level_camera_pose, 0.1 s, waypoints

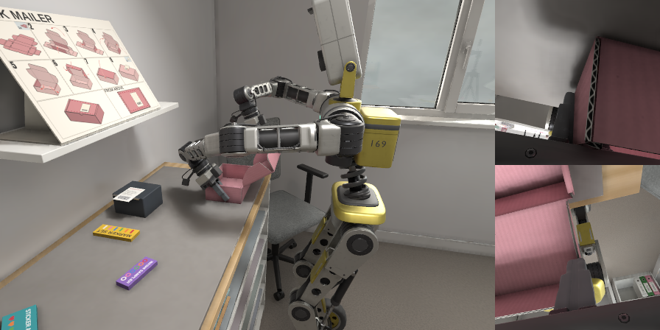R 67 361 1143, 39 92 -8, 21 0 98, 0. L -72 507 968, 63 76 -14, 22 1 98, 9. Base. Camera 543, 0 37 93, 100 -1 0
R517590536539592492521500598000 L482627492563576486522501598009 B500500500

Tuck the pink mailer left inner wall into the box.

R505587538540591492521500598000 L482628492566574485522500598005
